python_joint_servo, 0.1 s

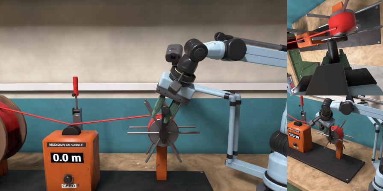R joints 31 -7 83 -24 73 112, 285 -270 290, 5 -49 -87, -65 65 -41, 28. Camera 739 136 440, -68 -72 -15, -73 69 -1
arm.servo_j([0.542, -0.115, 1.440, -0.426, 1.267, 1.949])
arm.gripper.move(0.028)

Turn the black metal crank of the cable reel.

arm.servo_j([0.555, -0.034, 1.469, -0.428, 1.246, 1.943])
arm.gripper.move(0.026)
